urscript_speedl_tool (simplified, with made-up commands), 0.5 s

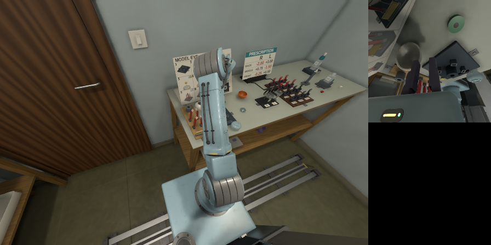R 219 524 660, -8 99 -10, 96 5 -29, 20. Base. Camera 602, 0 78 63, 100 0 0

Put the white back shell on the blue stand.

speedl(in_tool([0.006, -0.004, 0.006, 0.00, -0.02, 0.01]), a=5)
rq_move(184)
set_base([0.000, 0.000, 0.000])
